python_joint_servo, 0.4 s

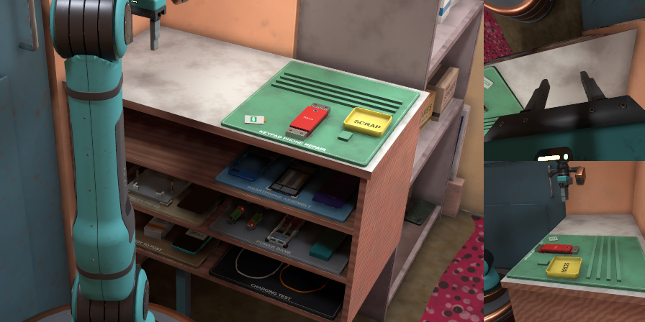R joints -26 -6 105 0 80 26, 545 235 962, 0 0 -100, 0 100 0, 60. Camera -918 -761 1738, 76 37 -53, 46 -89 4
arm.servo_j([-0.452, -0.096, 1.839, 0.000, 1.398, 0.451])
arm.gripper.move(0.060)

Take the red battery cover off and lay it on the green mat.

arm.servo_j([-0.296, -0.127, 1.870, 0.000, 1.397, 0.295])
